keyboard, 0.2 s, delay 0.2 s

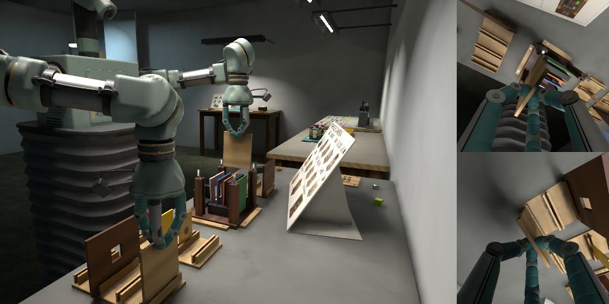R -116 265 466, 0 100 0, -7 0 100, 1, tips 0 -8 145, 10 6 146, -5 1 145. L 30 142 903, 0 100 0, 56 0 -83, 1, tips 0 7 145, 11 -6 146, -5 -2 145. Base. Camera 387, 0 22 98, 100 -1 0

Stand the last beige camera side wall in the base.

R> z14 L> a1 f5 s1 i1 z15
